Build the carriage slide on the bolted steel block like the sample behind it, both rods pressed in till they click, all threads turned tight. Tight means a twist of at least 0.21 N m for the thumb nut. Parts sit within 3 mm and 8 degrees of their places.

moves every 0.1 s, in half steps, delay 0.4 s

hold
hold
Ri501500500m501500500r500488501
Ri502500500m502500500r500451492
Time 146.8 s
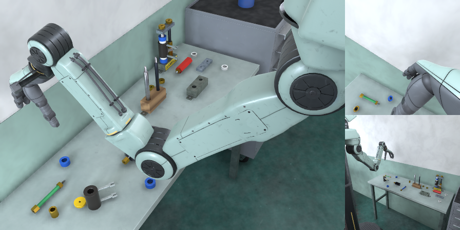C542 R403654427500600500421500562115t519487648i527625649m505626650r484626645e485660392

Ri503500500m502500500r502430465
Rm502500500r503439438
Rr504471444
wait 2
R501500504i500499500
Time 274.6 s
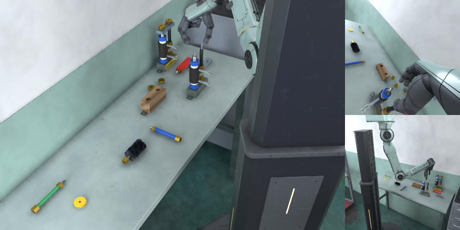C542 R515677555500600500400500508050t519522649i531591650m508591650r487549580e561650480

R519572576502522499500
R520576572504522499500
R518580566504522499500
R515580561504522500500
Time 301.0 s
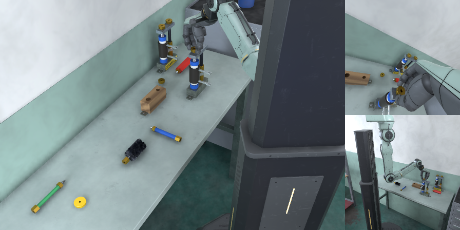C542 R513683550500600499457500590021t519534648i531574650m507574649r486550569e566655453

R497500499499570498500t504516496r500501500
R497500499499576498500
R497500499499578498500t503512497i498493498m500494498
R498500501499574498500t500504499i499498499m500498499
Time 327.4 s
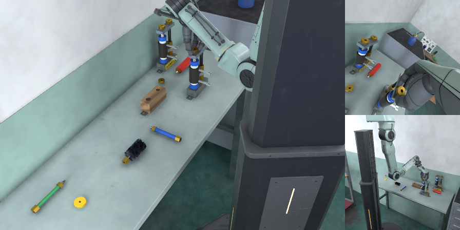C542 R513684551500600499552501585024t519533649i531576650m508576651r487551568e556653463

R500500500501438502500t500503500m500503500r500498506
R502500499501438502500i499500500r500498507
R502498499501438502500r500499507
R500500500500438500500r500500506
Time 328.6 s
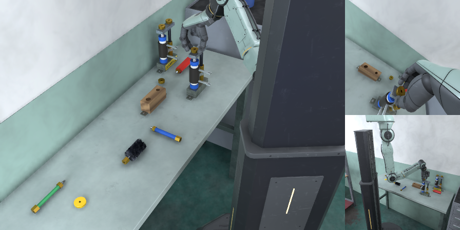C542 R512684550500600500416500555031t519531649i531581650m508581650r487549579e564654460

R500500500498502501500t500499500i500496500m501495500
R499500498499564498500i500496500m501496500
R500500496499584498500i500495500m500496500
R500500496500582500500t500504500i500499500m500499500
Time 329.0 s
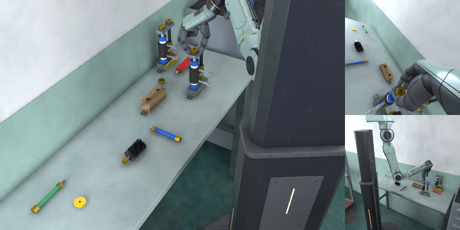C542 R513684550500600501400500506029t520532649i531580650m508580650r487549579e561651476

R500502500500580500500t501511498i499497499m499496498r500500498
R501502502502574499500t501518496i499495498m499492496r500500496
R503502501502568499500t502519495i499493498m499490496
R500500500502564499500t502519495i499492498m500490496r500500497
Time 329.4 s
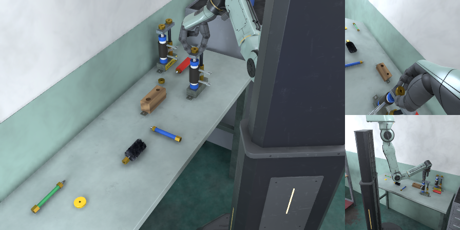C542 R513684550500600500403500524025t519531649i531575650m509575650r487549579e562653469

R500500500502564499500r500500497
R500500500500562500500r500500497
R500500500500562500500r500501497
R500500500501562497500r500501497
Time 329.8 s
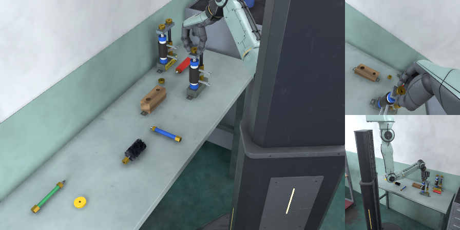C542 R513684550500600499430500572021t519534649i531574650m508575650r487549576e565654456

R499500498501562497500
R499500498500564500500r500501497
R500500500500566500500
R500500500500570500500
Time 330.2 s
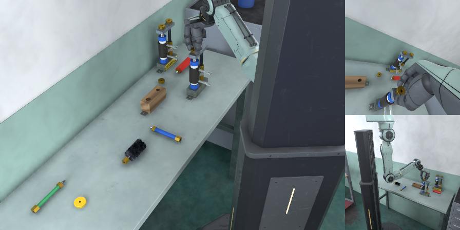C542 R513684550499600500471500596020t519535649i531574650m508575650r487549573e566655452

R500500500497576499500t503518495i498492497r500501498
R500500500497578499500t502512497i499495498m499493497r500501499
R498500501499572498500t500503500i500499500m500498500r500500501
R499500498499546498500t500499500i500500501m500501500r500499501
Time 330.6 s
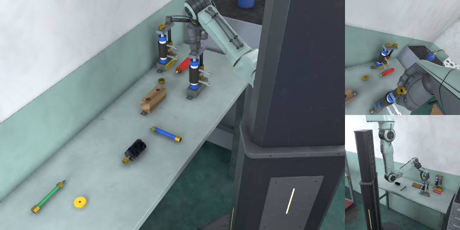C542 R513684550500600501520500598020t519535649i531574650m508575650r487550569e563654456

R499500498498486501500i500501500
R500502500498432501500t500499499m500500499
R502500499500416500500t500499500i500501500m500500499
R499498498501418502500t500496500i500504500m500503500
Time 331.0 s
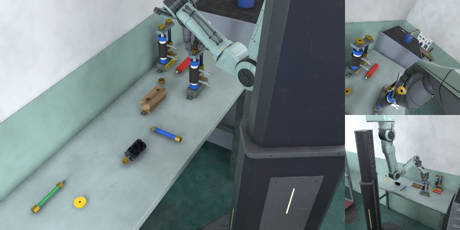C542 R513684551500600501569500572021t519534649i531574650m508575650r487551568e552652466

R498500501501424502500t500496500i500504500m500505500
R498500501501430502500t500498500i500503499
R500500500501434502500t500501500i500502500r500499504
R502498499501436502500t501502500r500499506
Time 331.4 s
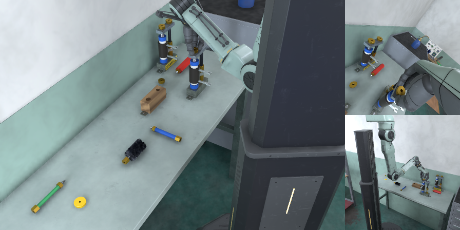C542 R513684550501600499549500587025t519532649i531576650m508577650r487550569e558654461

R502498499501438502500i499501500r500499507
R501498502503440501500m500499500r500499507
R499500503501440502500
R498500501501438502500
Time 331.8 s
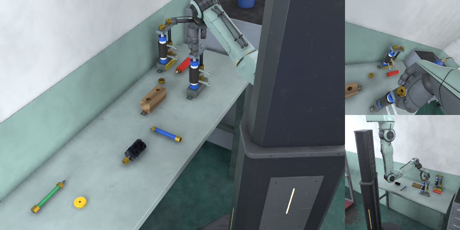C542 R512684550501600499490501599032t519530649i531580650m508582650r487550569e565655453

R500500500500436500500r500500501
R502500499500436500500r500500501
R501500502498432501500
R501500502498426501500
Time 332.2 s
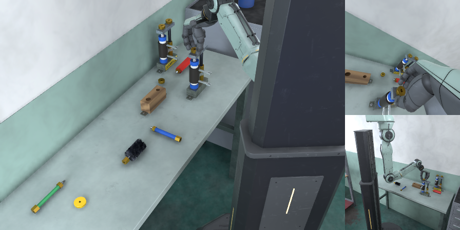C542 R513684550500600500446500584031t519531649i531581650m508581650r487548578e565655453

R501500502498420501500t500502500i500498500m500497500
R500500500499414498500t500505500i500495500m500495500
R500500500499414498500m500495500
R500498500498442501500t500499500i500495500m500495500
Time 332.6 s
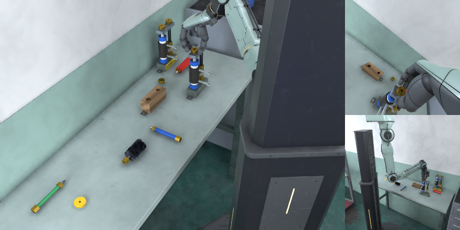C542 R512684550500600500412500547031t519531649i530581650m508581650r487548580e563654462

Rt500499500i500495500m500499500
Ri500495500
R500500500499500498500t500508499i500498499m500497499r500500499
Rt501514497i499496498m500494498r500500496
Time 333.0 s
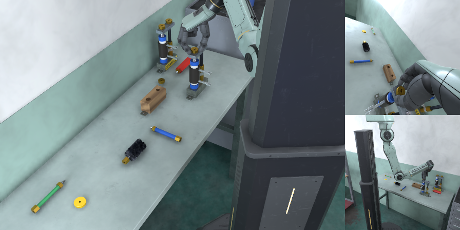C542 R513684550500600501401500486025t520533649i530577650m508577650r487548580e560651479

R500500500500504500500t501511498i499498499m500496499
R500500500500536500500t501511497i499496499m500495498r500500496
R500500500500574500500t501512497r500500497
R499500498500586500500t501514496i499494498m499494497r500500497
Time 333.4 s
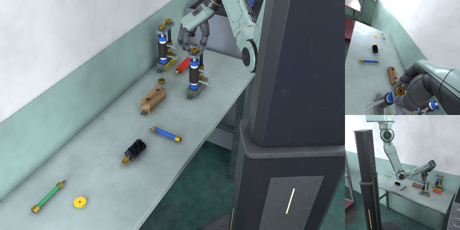C542 R512684550500600500403500477025t520531649i531574650m508576650r487548580e559650482

R499500498500582500500t501515496i499493498m499493497r500500497
R500500500502578499500t502518495i499492497m499491496r500501497
R500500500502572499500r500501497
R499500498502566499500m500492497r500501497
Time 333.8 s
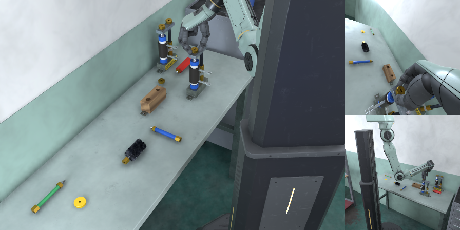C542 R513684551500600500400500504022t520534649i531575650m509575650r487548575e561652474

R499500498502564499500r500501497
R499500498502564499500
R498500501500562500500
R498500501500560500500r500502499
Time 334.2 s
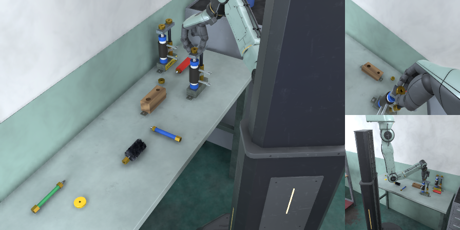C542 R513684550500600499420501560021t519535649i531574649m508574649r487549571e564654459

R499500498502562499500
R497500499502564499500
R498500501499564498500
R498500501497564499500
